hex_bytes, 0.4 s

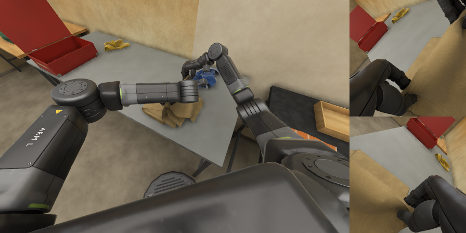R 69 452 569, -14 99 6, -91 -15 39, 2, tips 21 36 124, 22 55 127, 1 51 126, -12 47 122, -28 49 109. L -22 451 394, -9 99 11, 60 14 -79, 2, tips 18 -37 124, 22 -55 126, 9 -53 126, -13 -49 122, -27 -49 109. Base. Head -14 54. Camera 596, 0 83 56, 100 -1 0

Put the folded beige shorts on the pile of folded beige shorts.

7FE82F82D8158007F1FFF8008008008008008008008008008008008008008008007E87D382B800800800FFB800800800800800800800800800800800800800800800800800800800800
